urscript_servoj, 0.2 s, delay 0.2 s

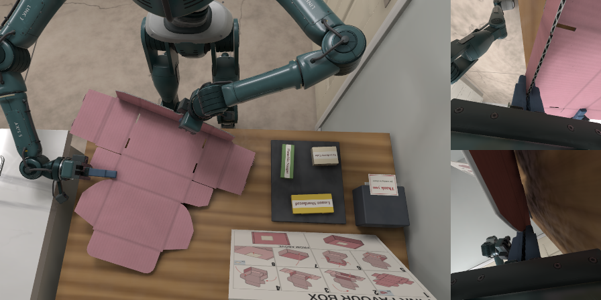R joints 65 42 -97 55 -5 71 -18, 529 -172 83, 2 98 -21, -18 -20 -96, 2. L joints 89 38 -105 113 -78 51 -38, 361 28 119, -16 -48 -87, 96 -27 -2, 3. Torso joints 470. Base. Camera 724 186 920, -32 -4 -95, -5 100 -3
servoj([1.1261, 0.7320, -1.6848, 0.9555, -0.0941, 1.2326, -0.3118]) # right
rq_move(249) # right
servoj([1.5537, 0.6609, -1.8376, 1.9779, -1.3530, 0.8948, -0.6600]) # left
rq_move(249) # left
set_torso([0.470])
set_base([0.000, 0.000, 0.0000])

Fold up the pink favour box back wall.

servoj([1.1256, 0.7299, -1.6840, 0.9503, -0.0933, 1.2361, -0.3124]) # right
rq_move(255) # right
servoj([1.5502, 0.6606, -1.8344, 1.9715, -1.3412, 0.8990, -0.6685]) # left
rq_move(175) # left
